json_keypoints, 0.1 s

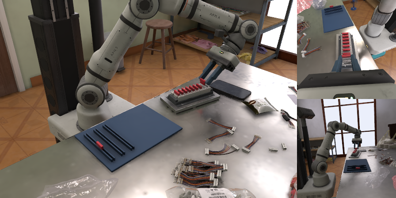R 421 247 819, -20 -68 -71, -96 28 0, 27. Camera 871 -530 1271, -58 62 -52, 72 69 1
{"arm": {"points": [445.5, 328.8, 903.8, 443.8, 240.8, 818.9, 398.9, 254.0, 819.0]}}

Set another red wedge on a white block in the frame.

{"arm": {"points": [446.6, 329.4, 900.8, 431.1, 244.6, 816.7, 412.0, 250.4, 816.7]}}
